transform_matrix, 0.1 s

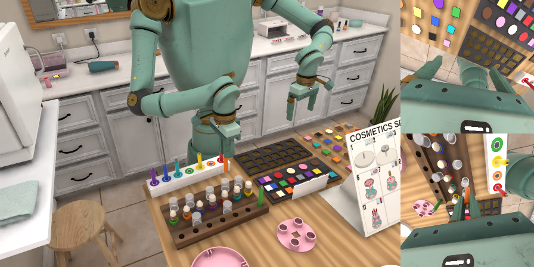R 392 -215 167, 1 0 -100, -98 17 -1, 12. L 377 162 171, -1 0 -100, 0 -100 0, 110. Base. Camera 951 -650 713, -71 44 -55, 56 83 -6
right matrix: -0.175 -0.985 0.010 0.392 -0.985 0.175 0.000 -0.215 -0.002 -0.009 -1.000 0.167; gripper: 0.012
left matrix: 1.000 0.000 -0.008 0.377 0.000 -1.000 -0.005 0.162 -0.008 0.005 -1.000 0.171; gripper: 0.110
base: 0.000 0.000 0.000

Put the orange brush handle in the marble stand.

right matrix: -0.175 -0.985 -0.002 0.346 -0.985 0.175 0.002 -0.208 -0.002 0.002 -1.000 0.164; gripper: 0.000
left matrix: 1.000 0.000 -0.008 0.377 0.000 -1.000 -0.004 0.162 -0.008 0.004 -1.000 0.171
